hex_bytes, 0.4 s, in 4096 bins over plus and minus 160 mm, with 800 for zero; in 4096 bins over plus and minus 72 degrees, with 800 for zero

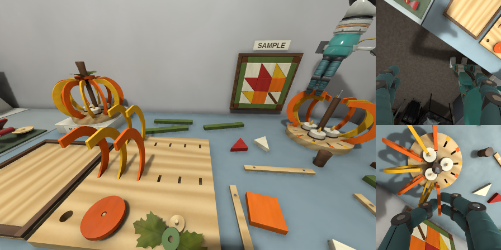R 413 94 411, -8 100 2, -75 -5 -66, 0, tips 0 -7 145, 12 9 146, -12 9 146. L -417 -81 -76, 0 100 0, 90 0 43, 126, tips 0 75 145, 12 -74 147, -12 -74 147. Base. Head -25 29. Camera 235, 0 48 88, 100 0 0

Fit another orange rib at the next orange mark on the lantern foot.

8067FB834800800800FFF800800800800800800800800800800800800800800800000800800800800800800800800800800800800800800
